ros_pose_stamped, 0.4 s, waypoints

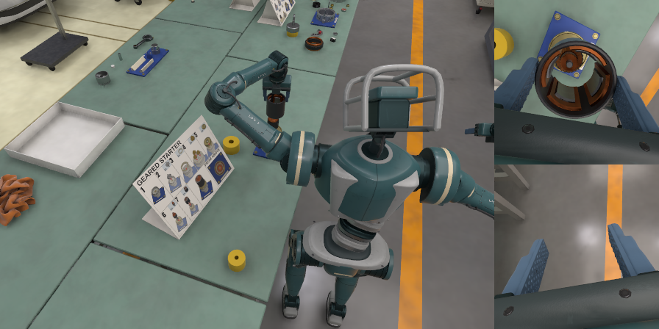R 419 -486 253, 68 6 -73, 8 -100 0, 66. L 428 333 305, 23 -1 -97, 6 -100 2, 80. Base. Camera -698 253 1171, 65 12 -75, 18 -98 0
right_pose: {position: {x: 0.4195, y: -0.4861, z: 0.2529}, orientation: {x: -0.930, y: -0.037, z: -0.366, w: 0.016}}
right_gripper: {position: 0.0659}
left_pose: {position: {x: 0.4282, y: 0.3334, z: 0.3054}, orientation: {x: 0.993, y: 0.031, z: 0.114, w: 0.007}}
left_gripper: {position: 0.0796}
base: {forward: 0.0000, left: 0.0000, turn_left: 0.000}

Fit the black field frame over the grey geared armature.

right_pose: {position: {x: 0.4186, y: -0.4865, z: 0.2531}, orientation: {x: -0.930, y: -0.036, z: -0.367, w: 0.016}}
left_pose: {position: {x: 0.4298, y: 0.3395, z: 0.2528}, orientation: {x: 0.992, y: 0.030, z: 0.120, w: -0.002}}
left_gripper: {position: 0.0698}
